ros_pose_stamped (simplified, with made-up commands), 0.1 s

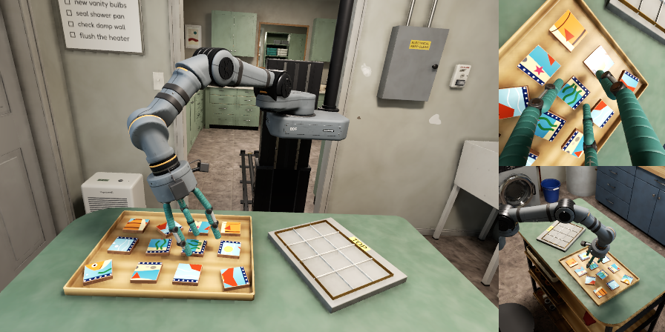R 543 -314 41, 3 38 -93, 8 92 38, 75. Base. Camera 1117 -240 475, -93 6 -37, 4 100 6
pose: {position: {x: 0.5428, y: -0.3143, z: 0.0411}, orientation: {x: 0.044, y: 0.980, z: 0.192, w: 0.009}}
gripper: {position: 0.0755}
base: {forward: 0.0000, left: 0.0000, turn_left: 0.000}

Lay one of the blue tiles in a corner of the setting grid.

pose: {position: {x: 0.5436, y: -0.3150, z: 0.0341}, orientation: {x: 0.044, y: 0.980, z: 0.191, w: 0.011}}
